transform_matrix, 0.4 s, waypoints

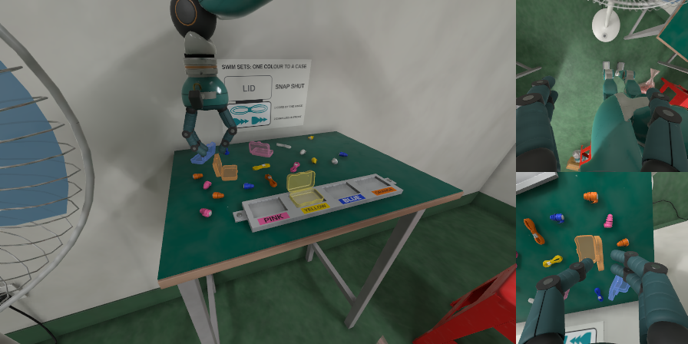R 524 -269 75, -1 0 -100, 64 77 -1, 24, tips 0 -21 146, 12 20 147, -12 20 147. L 259 170 317, 0 0 -100, 0 -100 0, 126, tips 0 75 145, 12 -74 147, -12 -74 147. Base. Head -45 31. Camera 172 -64 246, 61 -61 -51, -71 -71 0
right matrix: -0.765 0.644 -0.007 0.524 0.644 0.765 -0.002 -0.269 0.005 -0.006 -1.000 0.075; gripper: 0.024; thumb: 0.000 -0.021 0.146; index: 0.012 0.020 0.147; middle: -0.012 0.020 0.147
left matrix: 1.000 0.004 -0.005 0.259 0.004 -1.000 0.000 0.170 -0.005 0.000 -1.000 0.317; gripper: 0.126; thumb: 0.000 0.075 0.145; index: 0.012 -0.074 0.147; middle: -0.012 -0.074 0.147
base: 0.000 0.000 0.000
head: -0.786 0.540

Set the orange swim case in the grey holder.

right matrix: -0.771 0.637 0.000 0.523 0.637 0.771 -0.002 -0.271 -0.001 -0.002 -1.000 0.033
left matrix: 1.000 0.004 -0.004 0.259 0.004 -1.000 -0.001 0.169 -0.004 0.001 -1.000 0.317
